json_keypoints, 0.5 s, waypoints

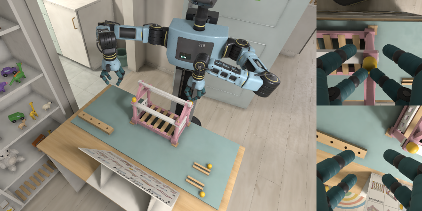R 422 -354 319, 0 0 -100, -15 99 0, 35, tips 19 -25 131, 19 26 131, -19 25 131, -19 -25 131. L 324 51 237, 0 0 -100, 26 97 0, 31, tips 19 24 131, 19 -24 131, -19 -9 131, -19 8 131. Base. Camera 1089 28 961, -66 -14 -74, -26 96 5
{"right": {"points": [421.9, -353.9, 439.2, 425.9, -381.2, 319.3, 417.7, -327.1, 319.2], "thumb": [18.6, -25.3, 130.8], "index": [18.6, 25.6, 131.3], "middle": [-18.6, 25.4, 130.7], "ring": [-18.6, -25.3, 131.4]}, "left": {"points": [324.1, 51.0, 357.3, 331.1, 76.2, 237.4, 317.8, 26.5, 237.2], "thumb": [18.5, 24.1, 130.8], "index": [18.6, -23.5, 131.3], "middle": [-18.6, -9.1, 131.2], "ring": [-18.6, 8.4, 131.1]}, "base": [0.0, 0.0, 0.000]}

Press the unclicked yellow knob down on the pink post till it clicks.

{"right": {"points": [422.0, -353.5, 439.3, 426.0, -381.0, 319.4, 417.8, -327.0, 319.2], "index": [18.6, 25.3, 131.3], "middle": [-18.6, 25.8, 131.5], "ring": [-18.6, -26.0, 130.8]}, "left": {"points": [324.6, 52.3, 349.1, 331.6, 77.5, 229.2, 318.3, 27.7, 229.0], "thumb": [18.5, 24.2, 130.8], "index": [18.6, -23.6, 131.3], "middle": [-18.6, -8.7, 131.2], "ring": [-18.6, 8.2, 131.3]}}
